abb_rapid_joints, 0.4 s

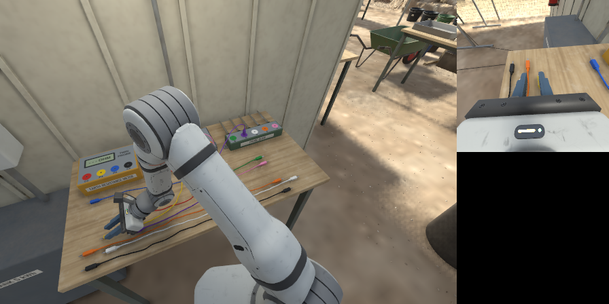R joints -45 46 118 108 54 17, 318 506 63, -27 82 -50, 95 31 1, 24. Torso joints 500. Base. Camera 4 143 732, 69 -7 -72, -9 -100 0
MoveAbsJ [-45.5,45.9,118.1,107.9,53.7,16.7], vmax, fine, tool0;
g_MoveTo 23.9;
Set_torso [499.6];
Set_base [0.0,0.0,0.0];

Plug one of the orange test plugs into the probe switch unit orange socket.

MoveAbsJ [-45.7,47.5,117.7,109.6,54.1,15.5], vmax, fine, tool0;
Set_base [0.1,0.0,0.0];
